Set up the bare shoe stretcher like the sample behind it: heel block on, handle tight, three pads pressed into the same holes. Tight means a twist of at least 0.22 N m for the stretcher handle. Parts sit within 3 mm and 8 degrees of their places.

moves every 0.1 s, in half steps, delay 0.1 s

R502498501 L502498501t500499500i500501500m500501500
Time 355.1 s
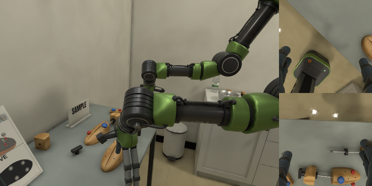C518 R516595468496600500482499402126t500425646i512574647m488574647e601525446 L495595359497600501463497593126t500575645i512426647m488426647e589529337

R509494505496508505500 L508484496502504507500t500491500i500509500m500509500
R517488511493522514500 L515464488502512518500t500488500i500512500m500512500
R533478521485540524500 L527436478504522531500t500489500i500511500m500511500
R545470527479556535500 L537412469506528543500t500489500i500511500m500511500
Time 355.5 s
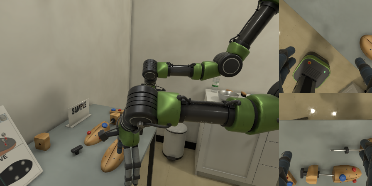C518 R517594469492600498476496403126t500425646i512574647m488574647e602526446 L495592358491600502467495594112t500565646i512436647m488436647e591530336

R555462535473566539500 L545396463505532551500t500489500i500511500m500511500
R559460536470570540500 L548388462502532554500t500489500i500511500m500511500
R559460536469572538500 L548386462498532557500t500496500i500503500m500503500
R559458536469574538500 L548386462497530556500t500483499i500513500m500513500
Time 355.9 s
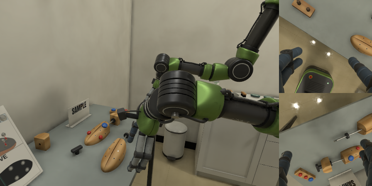C518 R525588474468594491446474420126t500425646i512574647m488574647e616531448 L502575352465593509486486598086t500552646i512449647m488449647e607534334

R559458536468574535500 L546386461494528557500t500496500i500504500m500504500
R562456535465574532500 L547386460492526557500t500484498i500514499m500514499
R562454535463574531500 L549388460488522555500t500506500i500496500m500496500
R564454536462574529500 L548390462487520553500
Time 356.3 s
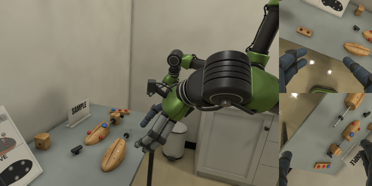C518 R534581480446584492427449455126t500425646i512574647m488574647e630534447 L508556346439578514507488599064t500540645i512459647m488459647e623535335

R564452536462574529500 L542402466487516548500
R564452536461574526500 L534418472489512541500t500504500
R562452535459574525500 L524444481492508529500
R562452535458574523500
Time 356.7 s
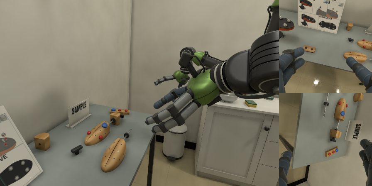C518 R543574485433574500426433495126t500425646i512574647m488574647e642535444 L514542341423562515517497599080t500549646i512452647m488452647e633534338

R564452536456572522500 L506486496
R564450534454572522500
R566450535451570523500
R566448535451570523500
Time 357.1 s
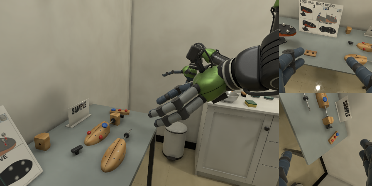C518 R552566492426566513443429540126t500425646i512574647m488574647e648535438 L515538340419557515519500598081t500550646i512452647m488452647e635534339

R568448535451570523500
R568446535449570522500
R568446535449568524500
R571446534448568526500
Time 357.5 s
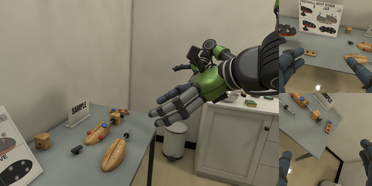C518 R565556499426562526480443580126t500425646i512574647m488574647e651534432 L515538340419557515519500598081t500550646i512452647m488452647e635534339

R571444534450566526500
R571444532451568529500
R572444530453566530500
R571446526454566532500
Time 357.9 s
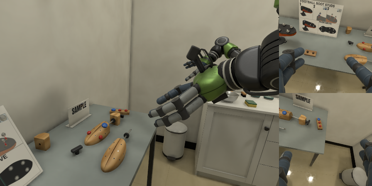C518 R576547504429560537521468593126t500425646i512574647m488574647e650533425 L515538340419557515519500598081t500550646i512452647m488452647e635534339

R566452524459560530500
R555460520466550528500
R538472514476534519500
R521484508487520512500
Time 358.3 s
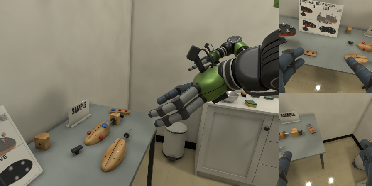C518 R586539508432558546553495584126t500425646i512574647m488574647e647531417 L515538340419557515519500598081t500550646i512452647m488452647e635534339

hold
R504498501
hold
hold
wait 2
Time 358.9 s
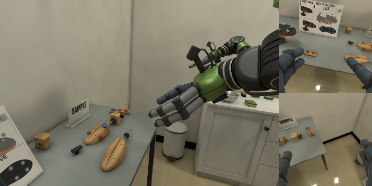C518 R588538509433557548559500581126t500425646i512574647m488574647e646531415 L515538340419557515519500598081t500550646i512452647m488452647e635534339

R503500499 L503498499
hold
R504498499
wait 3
B501500499
B504501492
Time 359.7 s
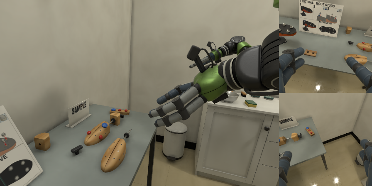C518 R588538509433557548558500581126t500425646i512574647m488574647e646531415 L516538340419557515519500598081t500550646i512452647m488452647e635534339

B511502480
B519503466
B527504454
B533505444
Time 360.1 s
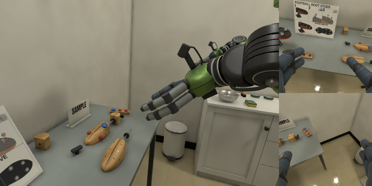C518 R592537512436557551563501578126t500425646i512574647m488574647e643531415 L510537347420557520524500597081t500550646i512452647m488452647e628534340

B539506435
B542506428
R499502502 B544506424
B544505423
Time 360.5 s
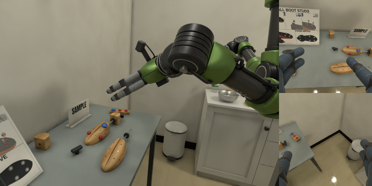C518 R599538522447557562576500565126t500425646i512574647m488574647e633531418 L488538375425557534541500591081t500550646i512452647m488452647e604534347

B544505424
B542505427
B538506433
B533505442
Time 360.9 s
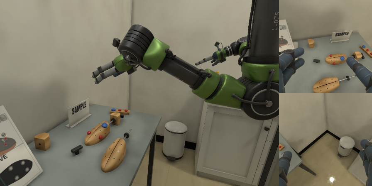C518 R613538533462557573589500546126t500425646i512574647m488574647e622531423 L472538414435557550561500579081t500550646i512452647m488452647e578534360

B527504453
R506498496500500500500 B520503465
B512502478
hold
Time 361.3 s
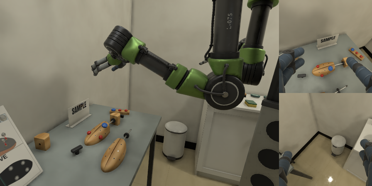C518 R622538538473557577594500533126t500425646i512574647m488574647e615531428 L465538441443557559572500570081t500550646i512452647m488452647e563534372

hold
hold
hold
hold
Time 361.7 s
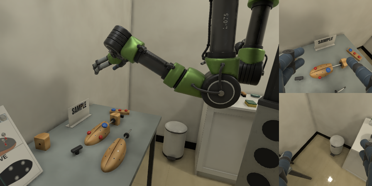C518 R624538538474557578595500532126t500425646i512574647m488574647e615531428 L466537443443557560573500569081t500550646i512452647m488452647e562534373

hold
hold
hold
hold
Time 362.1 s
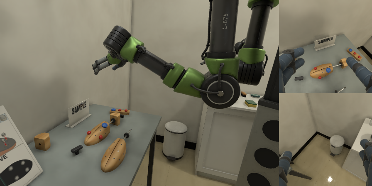C518 R624538538474557578595500532126t500425646i512574647m488574647e615531428 L466538443444557560573500569081t500550646i512452647m488452647e562534373

hold
R503502499 L503502499
R501510498e500510500 L501510498e500510500
R500520500e500522500 L500520500e500522500
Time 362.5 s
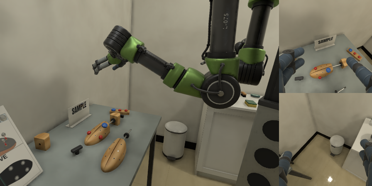C518 R624538538474557578595500532126t500425646i512574647m488574647e615531428 L466538443444557560573500569081t500550646i512452647m488452647e562534373

R501532498e500536500 L501532498e500536500
R501542498e500546500 L501542498e500546500
R503554499e500552500 L503554499e502552501
R503566499e499554497 L503564499e504554499
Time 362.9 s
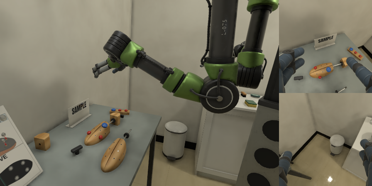C518 R624543538474557578595500532126t500425646i512574647m488574647e615535428 L466543443444557560573500569081t500550646i512452647m488452647e562539373

R503566499e499554497 L503566499e504554499
R501562498e499554497 L501562498e503554499
R501556498e501554498 L501556498e500554500
R501554498e500554500 L501554498e500554500
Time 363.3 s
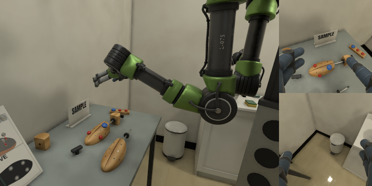C518 R624552538474557578595500532126t500425646i512574647m488574647e615544428 L466552443444557560573500569081t500550646i512452647m488452647e562548373

R501552498e500554500 L500552500e500554500
R500550500e502554501 L502550501e498554499
R500552500e500554500 L502552501e500554500
R502552501e502554501 L503550499e500554500
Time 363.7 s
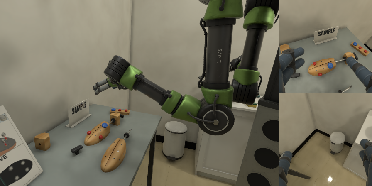C518 R624562538474557578595500532126t500425646i512574647m488574647e615553427 L466562443444557560573500569081t500550646i512452647m488452647e562557373

R503554499e500554500 L501554498e500554500
R503552499e500554500 L501552498e500554500
R501554498e500554500 L501554498e500554500
R501552498e500554500 L501552498e500554500
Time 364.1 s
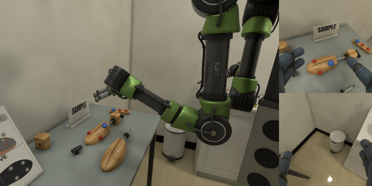C518 R624571538474557578595500532126t500425646i512574647m488574647e615562428 L466571443444557560573500569081t500550646i512452647m488452647e562565373

R501552498e500554500 L501552498e500554500
R501552498e500554500 L503552499e500554500
R503552499e500554500 L503552499e500554500
R503554499e500554500 L503552499e500554500
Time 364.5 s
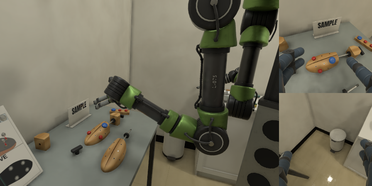C518 R624580538474557578595500532126t500425646i512574647m488574647e615571428 L466580443444557560573500569081t500550646i512452647m488452647e562574373

R503552499e500554500 L500552500e500554500
R500552500e500554500 L500552500e500554500
R500552500e500554500 L500552500e500554500
R500552500e500554500 L501552498e500554500
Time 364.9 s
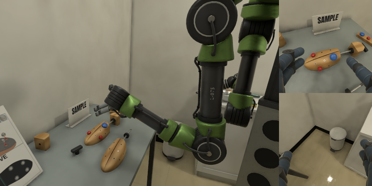C518 R624588538474557578595500532126t500425646i512574647m488574647e615580428 L466587443444557560573500569081t500550646i512452647m488452647e562583373

R501546498e501554503 L501546498e497554501
R501536498e501552503 L501536498e496550501
R501522498e501536503 L503522499e496536501
hold
